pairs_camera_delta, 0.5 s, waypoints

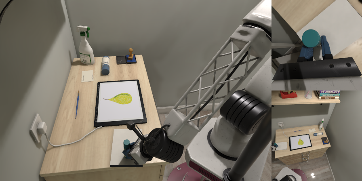R -24 239 740, -62 33 71, 49 -55 68, 23. Camera 712, 0 -77 -64

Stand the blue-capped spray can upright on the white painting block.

position x=+0 y=+1 z=+1 rotation rx=-0.1 ry=+0.1 rz=-0.1 grip=+25
